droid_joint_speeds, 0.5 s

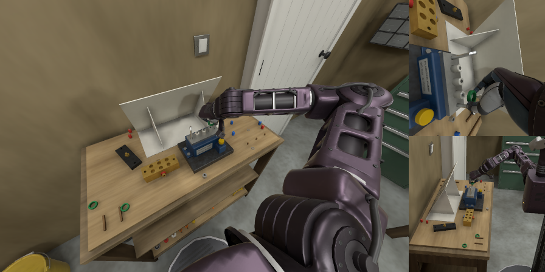R joints 120 77 -122 132 50 -63 27, 460 -289 174, 24 -44 -87, 87 49 0, 14, tips 13 20 105, 13 56 106, 6 37 56, -8 35 50, -18 34 45. Torso joints 659. Base. Head -32 47. Camera 118 -45 540, 58 -36 -73, -53 -85 0

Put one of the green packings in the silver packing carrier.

[-0.06, 0.00, -0.02, 0.00, -0.08, 0.04, 0.04, 1.00, 0.000, 0.000, 0.000, 0.000, 0.000, 0.000, 0.000, 0.000, 0.000, 0.000, 0.000, 0.000, 0.000, 0.000, 0.000, 0.000, 0.000, 0.000, 0.000, 0.00, 0.00]
